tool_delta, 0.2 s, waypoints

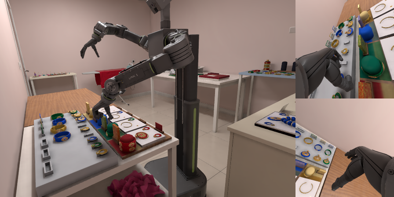R -384 4 1138, 0 100 0, -94 0 -34, 81, tips 13 -10 103, 18 89 104, 3 90 105, -11 90 102, -24 88 86. L -227 303 739, 4 100 -1, 93 -4 -36, 31, tips 13 -9 91, 13 -69 91, 5 -37 63, -8 -34 56, -18 -33 50. Base. Camera 378, -1 27 96, 100 5 0

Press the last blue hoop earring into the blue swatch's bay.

R500500500500500500500 L445489519503499500501t500500500i500500500m500500500r500500499l500500500 B500500500
